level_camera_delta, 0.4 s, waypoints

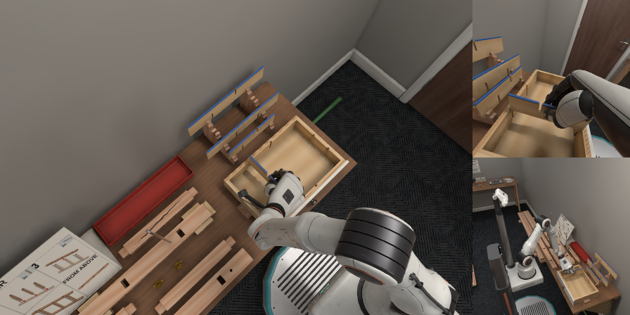R 143 1128 303, -16 90 40, 78 -13 61, 0, tips 22 55 176, 34 76 177, 10 77 177, -14 61 80, -31 60 72. Base. Camera 1257, 1 94 33, 100 -1 0

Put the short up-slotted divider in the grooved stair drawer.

R501536500500500501500t506532487i497488495m498487494r500500500l500500500 B500500500
